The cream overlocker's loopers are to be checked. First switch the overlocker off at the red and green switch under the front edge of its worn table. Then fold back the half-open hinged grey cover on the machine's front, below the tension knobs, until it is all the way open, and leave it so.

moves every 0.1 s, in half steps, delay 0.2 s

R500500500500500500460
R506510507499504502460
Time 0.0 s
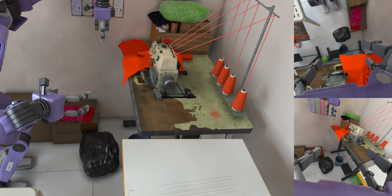C538 R446662453538533586592494461128e357694411 L458664584500600500484500599128e404614648

R512528518497512505460
R522550534496520507500
R533570546494528512460
R536580551493532514460
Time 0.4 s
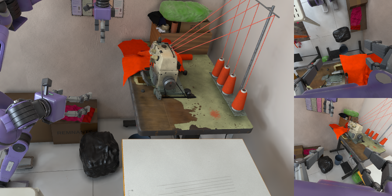C538 R448666456543535583590495456108e356695412 L458664584500600500484500599128e404614648

R536582551491534514460
R536582551491534514460e488522517
R536582551493534512460
R539582553493534512460
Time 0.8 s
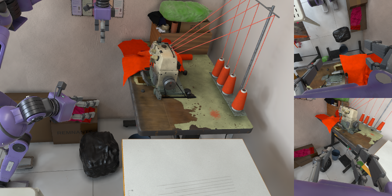C538 R457684468557545569577501436063e350699415 L458664584500600500484500599128e404614648

R537582553491534514467
R536580551491534514500e535542543
R536580551493534514500e541556560
R536582551493534514500e545558570
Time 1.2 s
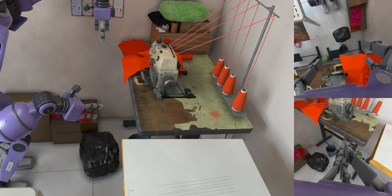C538 R465703479567555549557504418000e352705420 L458664584500600500484500599128e404614648

R536582551491534514500e547556579
R542580550491532514500e553552586
R552578546491532514500
R560570536493528512500e563520561
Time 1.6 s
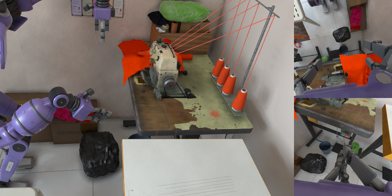C538 R473721491571565528534504406000e362717435 L458664584500600500484500599128e404614648

R564556526496522509500e587462476
R556544512496516507500e596428428
R543532500497512505500e580436445
R526518498499506502500e547462473
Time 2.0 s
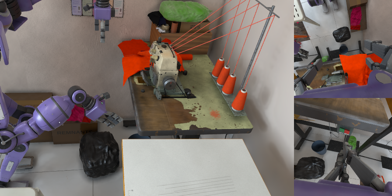C538 R487735498569571511515501401000e377719444 L458664584500600500484500599128e404614648

R510506498e518482490
R501500498500500502500
hold
hold
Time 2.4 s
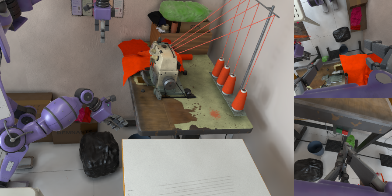C538 R491738498568573508511500401000e389710437 L458664584500600500484500599128e404614648

hold
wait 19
R502502501
R509506502
R519508504
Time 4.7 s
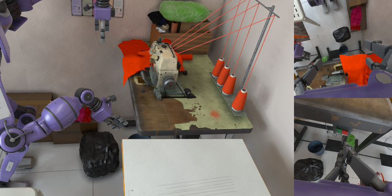C538 R491738498568573508511500401000e389710437 L458664584500600500484500599128e404614648

R526510506
R530510507
R528508506
R526506504
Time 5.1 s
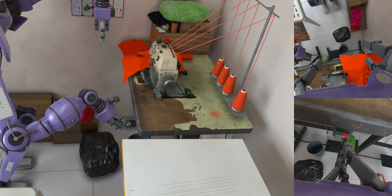C538 R496740499568573508511500401000e391710439 L458664584500600500484500599128e404614648

R522502505
R517500504
R513500503
R513500503
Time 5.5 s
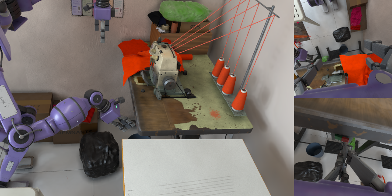C538 R501741500568573508511500401000e395710442 L458664584500600500484500599128e404614648

R517500502
R517500504
R513500505
hold
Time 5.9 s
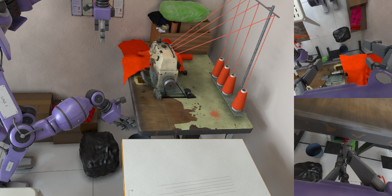C538 R503741500568573507511500401000e396710443 L457664584500600500484500599128e404614648

hold
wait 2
R499500502 L510506498497494497460
R482500500 L517510492494486493460
R455500494e471498474 L520512489492478492460
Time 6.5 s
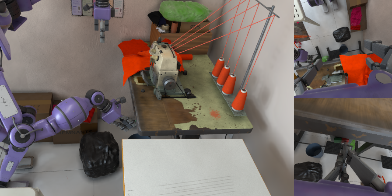C538 R503741500568573507511500401000e396710443 L457663584500600500484500599128e404614648

R436496488500500500540e466486452 L523514484489472488500
R431492487500500500540e472472443 L527516482488470484460
R434488489500500500540e478464441 L529518483488470484460
R436482488500500500540e481458443 L529518485489468486460
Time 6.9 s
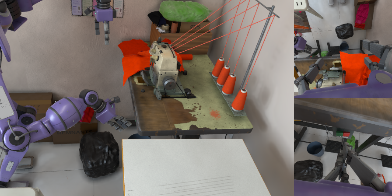C538 R494741499568573508511500401000e391709437 L462666581507600494469508595115e403616649

R436480488500500502540e487450443 L527516484489468486460
R440480489500500502540e501436442 L527516482489470486460
R448482489500500500540e518418443 L527518484489470486460
R461486493500498500540e527414455 L527518485489470486460
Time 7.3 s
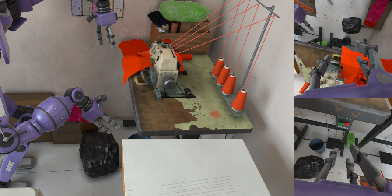C538 R479737497568573508511500401043e387700425 L468670578520597489448520583079e403618649

R472490494500498502540e528424469 L527516485491470486460
R485496495500500502531e519454483 L529516485491470486478
L529518483488470484500
L527518484488470484500
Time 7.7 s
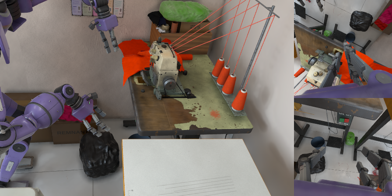C538 R470734495568572508511500401117e391683414 L475674574533594488433532567011e404620649

L527516485489470486500
L527516485489470486500
L527518485489468486500
L529518485488468484500
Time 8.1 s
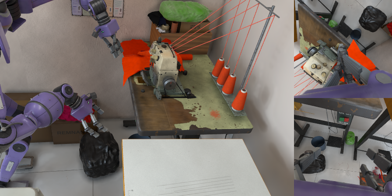C538 R469734495568573508511500401128e392681414 L481678571546588489424545547000e406624648

L532518487488470484500e520518481
L537526491489470486500e522520479
L543530498489470486500
L546536504491472488500
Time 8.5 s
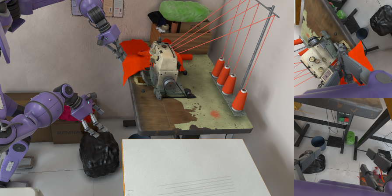C538 R469734495568573508511500401128e392681414 L488682567557582495421557523000e411628644

L547538508491474488500
L538530506493480489500
L526522506494488493500
L513510503497494497500
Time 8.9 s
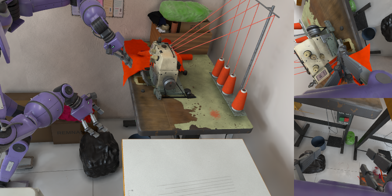C538 R469734495568573508511500401128e392681414 L498690568565576502424565501000e415635639

L504504501
hold
hold
hold
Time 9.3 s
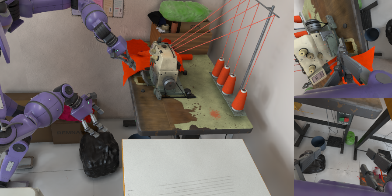C538 R469734495568573508511500401128e392681414 L502693568567574504426568495000e417638637

L515506501
L531512501
L541518499
L547520497
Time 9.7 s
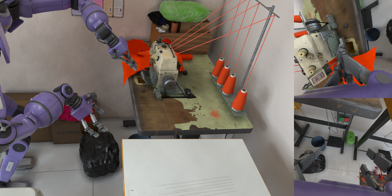C538 R469734495568573508511500401128e392681414 L504694569567574505426568495000e417638637

L545520500
L541518499
L533520499e510506481
L523522501
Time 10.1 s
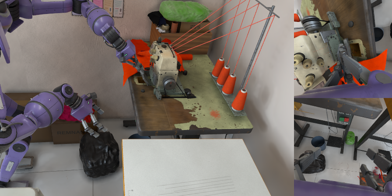C538 R469734495568573508511500401128e392681414 L514698568567574505426567495000e420642632

L513522501
L502524501
L494518499
L487512497
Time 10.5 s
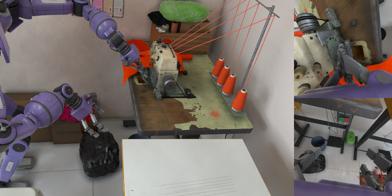C538 R469734495568573508511500401128e392681414 L518703568567574505426567495000e422644628

L483510496
L483512498
L485514499
L487512499
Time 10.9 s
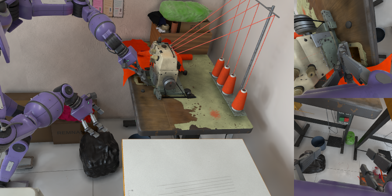C538 R469734495568573508511500401128e392681414 L515706568567574504427568495000e422645629

L491512498
L494512499
L496512499
L498512500
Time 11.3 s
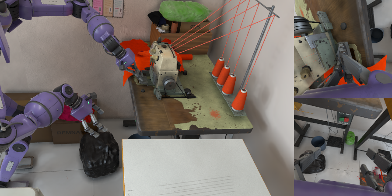C538 R469734495568573508511500401128e392681414 L513709567567574504426568495000e421647630

hold
L500510500
hold
hold
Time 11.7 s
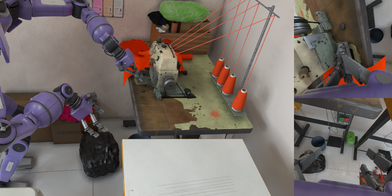C538 R469734495568573508511500401128e392681414 L513709567568573504427568495000e421648630

L489494498
L481476498500500502540
L468454495500500500540
L451446491500500500540
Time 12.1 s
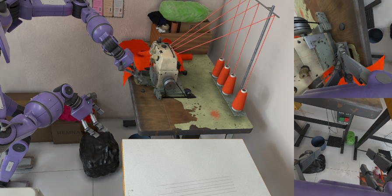C538 R470734495568573508511500401128e392681414 L511708567568574505427568495000e420647631

L436452490500500502540e487466524
L430464490500500502540e487470522
L427468488500500500540
L427468488500500500540
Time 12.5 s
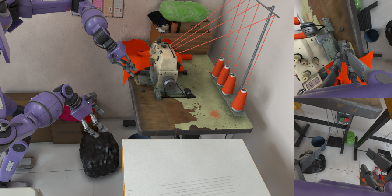C538 R469734495568573508511500401128e392681414 L499698565568574504427568495018e418641635

L432470489500500502540
L440474491500498502540
L455480492500498502540
L468486493500500500527
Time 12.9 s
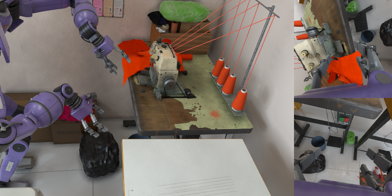C538 R469734495568573508511500401128e392681414 L484691563568573504427568495091e415637639

L483492496
hold
hold
hold
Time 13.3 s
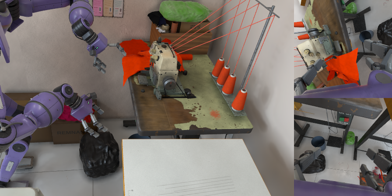C538 R469734495568573508511500401128e392681414 L478688562568573504427568495128e414636640

hold
hold
hold
hold
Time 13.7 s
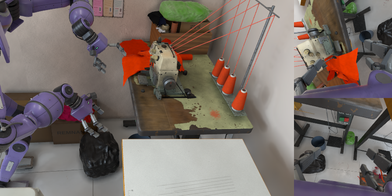C538 R469734495568573508511500401128e392681414 L478688562568573504427568495128e414636640

hold
hold
hold
hold
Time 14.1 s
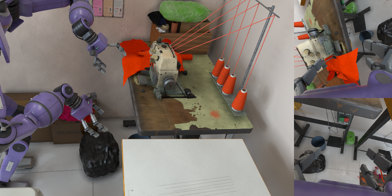C538 R469734495568573508511500401128e392681414 L478688562568573504427568495128e414636640

done
